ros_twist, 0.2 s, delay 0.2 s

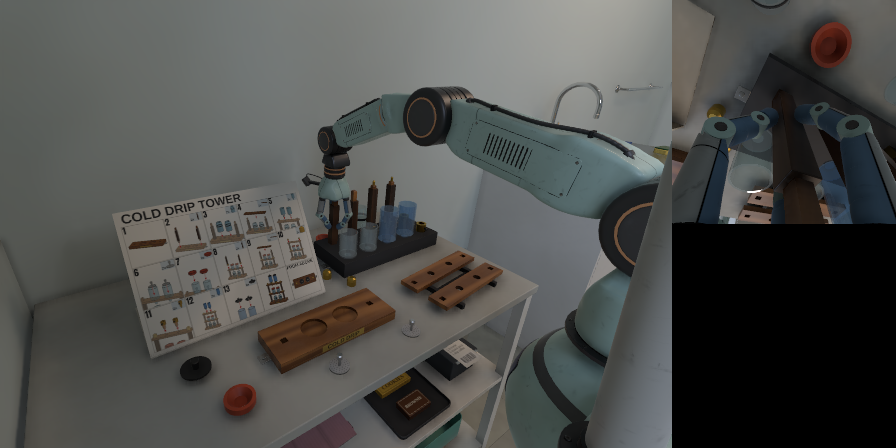R 702 -11 115, 6 -3 -100, -1 -100 3, 20, tips 0 -15 147, 18 10 147, -17 9 147. Base. Camera -101 548 568, 74 -52 -42, -57 -82 3

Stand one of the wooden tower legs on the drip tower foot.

twist: {linear: {x: 0.000, y: 0.000, z: 0.050}, angular: {x: 0.00, y: 0.00, z: 0.00}}
gripper: {position: 0.003}
thumb: {thumb_x: 0.000, thumb_y: 0.000, thumb_z: 0.000}
index: {index_x: 0.006, index_y: 0.003, index_z: 0.004}
middle: {middle_x: -0.006, middle_y: 0.003, middle_z: 0.006}
cmd_vel: {linear: {x: 0.000, y: 0.000}, angular: {z: 0.00}}
